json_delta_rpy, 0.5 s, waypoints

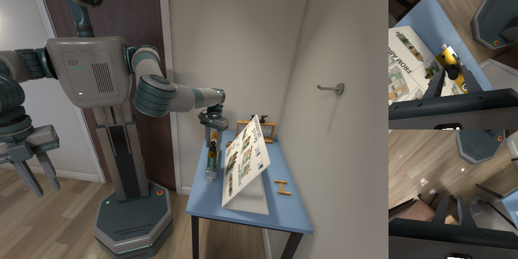R 582 -58 1066, 0 0 -100, -36 93 1, 26. L 303 507 919, 0 0 -100, -79 -62 0, 48. Base. Camera 1012 246 1431, -85 20 -48, 23 97 -1

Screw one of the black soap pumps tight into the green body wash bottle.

{"right": {"position": {"x": 0.0, "y": 0.1, "z": 0.0}}, "left": {"position": {"x": -0.2, "y": -0.1, "z": 0.1}, "rotation": {"roll": 0.0, "pitch": 0.1, "yaw": -4.5}, "grip": 0.00}}
